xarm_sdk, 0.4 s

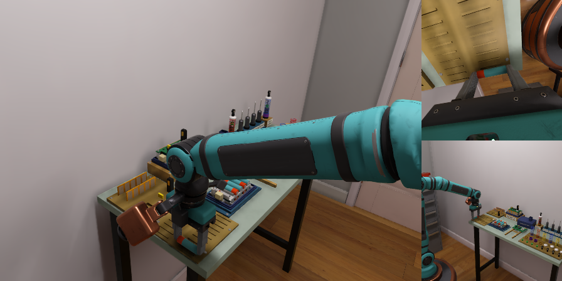R 608 46 810, 0 0 -100, -99 -14 0, 63. Camera 201 407 1348, 63 -64 -45, -69 -72 6
arm.set_servo_cartesian([608.3, 45.5, 809.8, 179.9, 0.1, -81.8])
arm.set_gripper_position(488)

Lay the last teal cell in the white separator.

arm.set_servo_cartesian([628.2, -5.5, 857.1, 180.0, 0.1, -81.8])
arm.set_gripper_position(465)
